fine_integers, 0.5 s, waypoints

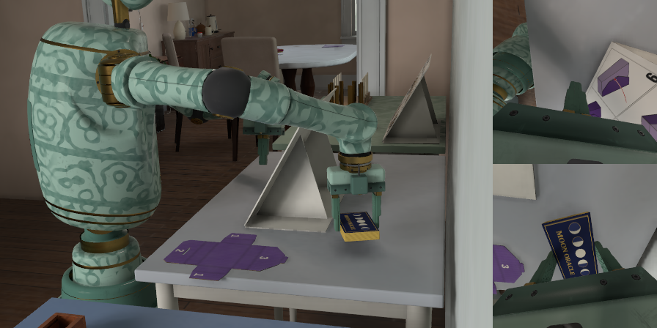R 528 -437 55, 1 0 -100, 98 -18 1, 69. L 453 86 70, -12 -22 -97, 89 -46 0, 0. Base. Camera 62 -1638 530, 19 95 -26, 98 -21 -5
52763,-43724,5502,24027,20128,93,6933,45335,8560,7034,25607,15489,-3312,0,0,0,0

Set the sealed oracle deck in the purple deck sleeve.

35301,-44923,5948,25947,17718,38,5983,45330,8587,7033,25609,15491,-3299,0,6,26,5
